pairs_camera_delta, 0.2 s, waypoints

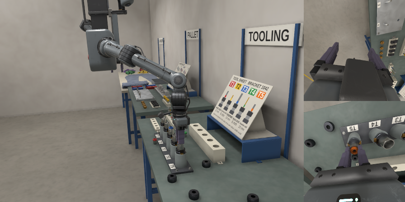R 137 189 1171, 5 97 25, -17 -24 96, 24. L -336 -290 2352, 5 97 25, 96 1 -26, 94. Base. Camera 1446, -5 -97 -25

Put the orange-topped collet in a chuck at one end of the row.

R: position x=+0 y=+2 z=+0 rotation rx=-0.1 ry=+0.0 rz=+0.0 grip=+15 | L: position x=+0 y=+0 z=+0 | base forward=+0 left=+0 turn_left=+0.0
